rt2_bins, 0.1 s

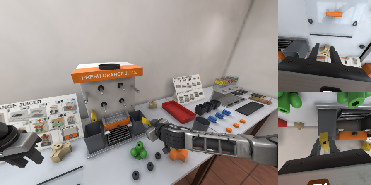R 524 -95 157, 83 31 -47, -44 87 -21, 25. L 352 341 194, 15 0 -99, -15 99 -2, 36. Base. Camera 132 -9 541, 90 -8 -42, -9 -100 0

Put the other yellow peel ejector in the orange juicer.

0 133 133 133 144 113 125 255 128 128 128 128 128 128 172 128 128 128
